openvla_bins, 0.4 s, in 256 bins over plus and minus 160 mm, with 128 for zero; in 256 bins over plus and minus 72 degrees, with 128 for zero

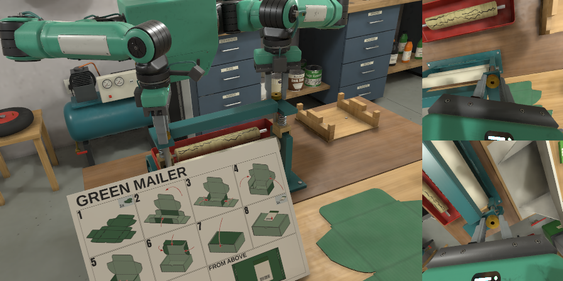R -107 -14 782, 7 86 51, 2 51 -86, 29. L 173 -123 924, 8 86 51, 100 -8 -2, 28. Base. Camera 1420, -8 -86 -51

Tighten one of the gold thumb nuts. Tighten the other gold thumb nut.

128 128 128 128 128 128 102 128 128 128 127 128 128 97 128 128 128
